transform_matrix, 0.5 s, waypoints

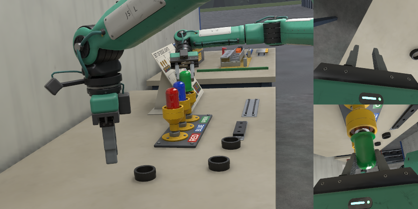R 635 -415 176, -16 77 -62, -98 -21 0, 44. L 603 405 182, 0 1 -100, 36 -93 -1, 34. Base. Camera 297 1076 442, 29 -93 -23, -96 -28 -8
right matrix: 0.128 -0.979 -0.160 0.635 -0.605 -0.205 0.769 -0.415 -0.786 -0.002 -0.619 0.176; gripper: 0.044
left matrix: 0.934 0.358 -0.001 0.603 0.358 -0.934 0.006 0.405 0.001 -0.006 -1.000 0.182; gripper: 0.034
base: 0.000 0.000 0.000

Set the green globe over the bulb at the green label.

right matrix: 0.128 -0.977 -0.169 0.635 -0.606 -0.212 0.767 -0.415 -0.785 0.004 -0.619 0.166; gripper: 0.041
left matrix: 0.932 0.362 -0.002 0.603 0.362 -0.932 0.005 0.405 0.000 -0.005 -1.000 0.182
